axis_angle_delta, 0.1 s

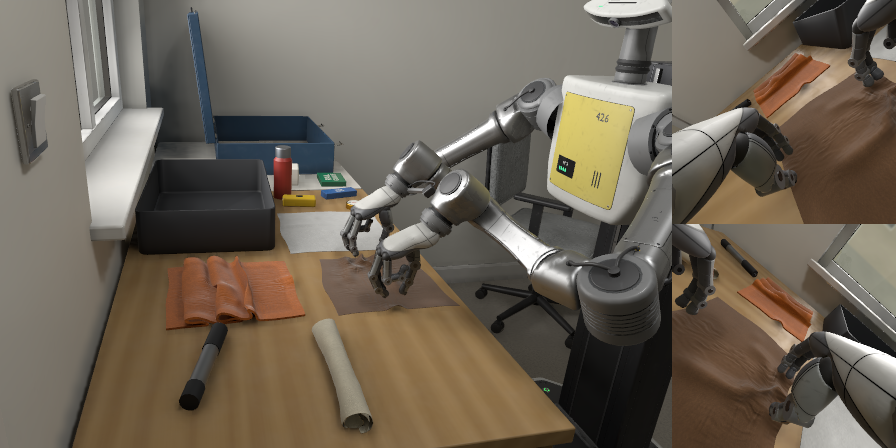R 574 -106 41, 2 0 -100, 100 2 2, 45, tips 14 20 134, 26 82 135, 7 82 135, -11 43 71. L 579 87 39, 1 0 -100, -100 7 -1, 23, tips 15 -31 134, 26 -70 136, 7 -70 136, -11 -43 71. Base. Camera 953 1004 551, -24 -90 -36, -97 24 5

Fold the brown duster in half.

right position: -0.1 0.0 0.2; gripper: 5.3; thumb: -0.1 -0.5 0.0; index: 0.0 0.4 0.0; middle: 0.0 0.5 0.0; ring: 0.0 0.0 0.0
left position: -0.2 0.0 0.1; rotation: 0.10 0.97 -0.23 0.1; gripper: 2.9; thumb: -0.1 0.4 0.0; index: 0.0 -0.4 0.0; middle: 0.0 -0.4 0.0; ring: 0.0 0.0 -0.1
base: 0.0 0.0 0.0
